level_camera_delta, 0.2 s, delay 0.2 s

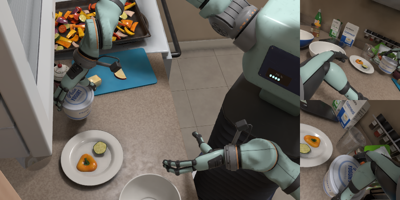R -167 727 551, 1 100 0, -79 1 -61, 81, tips 13 -17 99, 19 93 101, 3 85 105. L 118 733 406, -69 36 63, 68 0 73, 81, tips 13 19 98, 18 -98 99, 4 -99 100. Camera 822, 4 80 61, 100 -5 0

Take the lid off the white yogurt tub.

R575497475500500500499t499504502i499494502m501495500 L500500500t500501500i500501500m500500500
